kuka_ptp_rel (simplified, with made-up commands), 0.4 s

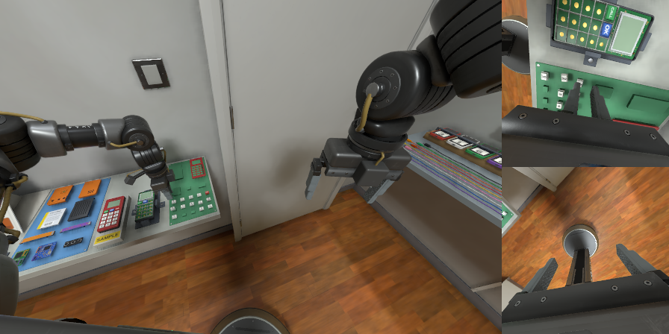R joints 136 27 -97 133 -70 39 -159, 354 -158 320, 0 0 -100, 0 -100 0, 110. L joints 99 45 -114 98 -72 4 76, 520 363 52, 0 0 -100, 91 41 0, 20. Torso joints 823. Camera 133 6 595, 72 5 -69, 7 -100 0

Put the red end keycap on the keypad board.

R: PTP_REL {A1 -0.07, A2 -0.08, A3 -0.03, A4 -0.04, A5 0.01, A6 -0.08, A7 0.01}
L: PTP_REL {A1 -3.36, A2 -11.70, A3 3.25, A4 -6.03, A5 -0.04, A6 0.05, A7 6.71}
